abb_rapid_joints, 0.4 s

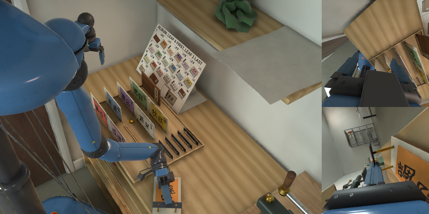R joints 34 -1 60 -73 -96 37, 151 -521 867, -74 -64 -20, 19 9 -98, 1. L joints -10 30 80 0 -110 25, 596 125 1025, 0 0 -100, 26 -96 0, 94. Torso joints 806. Base. Camera -505 -810 2136, 62 31 -72, 46 -89 1
T_ROB_R: MoveAbsJ [34.4,-0.7,59.7,-72.5,-96.2,36.7], vmax, fine, tool0;
T_ROB_R: g_MoveTo 1.3;
T_ROB_L: MoveAbsJ [-9.9,29.8,80.4,0.1,-110.0,25.2], vmax, fine, tool0;
T_ROB_L: g_MoveTo 94.0;
Set_torso [806.4];
Set_base [0.0,0.0,0.0];

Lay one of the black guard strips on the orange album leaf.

T_ROB_R: MoveAbsJ [34.3,0.1,57.8,-72.3,-95.9,37.8], vmax, fine, tool0;
T_ROB_R: g_MoveTo 0.0;
T_ROB_L: MoveAbsJ [-9.9,29.9,80.3,0.1,-110.0,25.2], vmax, fine, tool0;
